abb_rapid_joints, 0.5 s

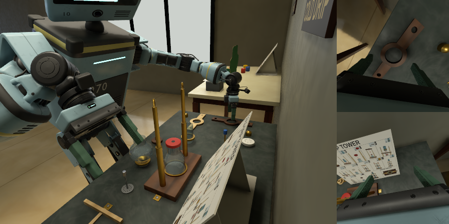R joints 61 61 -21 131 -128 91 45, 501 -335 302, 65 1 -76, 1 -100 0, 110. L joints 87 55 -75 66 -101 76 33, 550 483 57, 0 -1 -100, 39 -92 1, 105. Torso joints 424. Base. Camera 760 -548 519, -49 78 -39, 86 50 -7
T_ROB_R: MoveAbsJ [61.0,61.1,-21.4,131.3,-128.0,91.3,45.0], vmax, fine, tool0;
T_ROB_R: g_MoveTo 110.0;
T_ROB_L: MoveAbsJ [86.6,55.1,-74.5,66.1,-100.9,76.0,32.8], vmax, fine, tool0;
T_ROB_L: g_MoveTo 105.4;
Set_torso [424.2];
Set_base [0.0,0.0,0.0];

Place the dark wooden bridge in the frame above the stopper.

T_ROB_L: MoveAbsJ [84.4,52.7,-74.9,62.3,-101.4,73.0,31.6], vmax, fine, tool0;
